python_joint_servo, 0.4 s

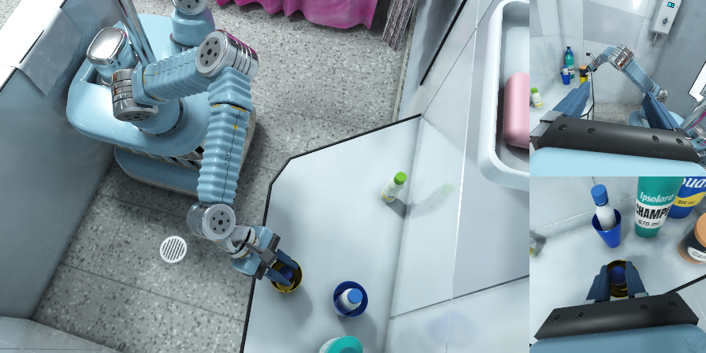R joints -22 58 -101 103 -78 -67 -93, 558 -524 129, 70 -11 -71, -15 -99 0, 28. L joints 16 6 10 106 61 95 67, 404 109 367, -17 -98 -7, -99 17 0, 94. Torso joints 191. Camera 585 -676 955, -15 39 -91, 96 29 -3
right.servo_j([-0.390, 1.008, -1.761, 1.790, -1.365, -1.172, -1.616])
right.gripper.move(0.028)
left.servo_j([0.272, 0.111, 0.177, 1.844, 1.063, 1.650, 1.176])
left.gripper.move(0.094)
torso.move(0.191)

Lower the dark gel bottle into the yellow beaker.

right.servo_j([-0.385, 1.010, -1.755, 1.794, -1.359, -1.169, -1.624])
right.gripper.move(0.000)
